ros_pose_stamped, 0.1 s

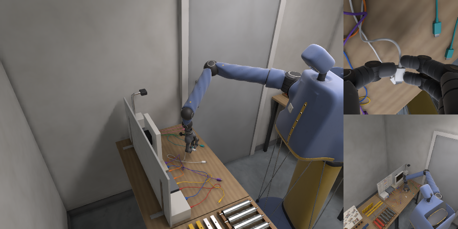R 749 -215 90, -17 -6 -98, -58 -80 14, 7, tips 0 -18 159, 15 8 160, -15 15 160. Base. Camera 974 1208 1389, -4 -83 -56, -100 7 -3
pose: {position: {x: 0.7490, y: -0.2154, z: 0.0902}, orientation: {x: 0.946, y: -0.311, z: -0.071, w: 0.053}}
gripper: {position: 0.0074}
thumb: {thumb_x: 0.0000, thumb_y: -0.0182, thumb_z: 0.1588}
index: {index_x: 0.0152, index_y: 0.0081, index_z: 0.1599}
middle: {middle_x: -0.0152, middle_y: 0.0153, middle_z: 0.1598}
base: {forward: 0.0000, left: 0.0000, turn_left: 0.000}

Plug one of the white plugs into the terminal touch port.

pose: {position: {x: 0.7687, y: -0.2153, z: 0.0895}, orientation: {x: 0.894, y: -0.440, z: -0.072, w: 0.041}}
gripper: {position: 0.0000}
thumb: {thumb_x: 0.0000, thumb_y: -0.0013, thumb_z: 0.1481}
index: {index_x: 0.0152, index_y: -0.0056, index_z: 0.1516}
middle: {middle_x: -0.0152, middle_y: 0.0007, middle_z: 0.1524}
base: {forward: 0.0001, left: 0.0000, turn_left: 0.000}
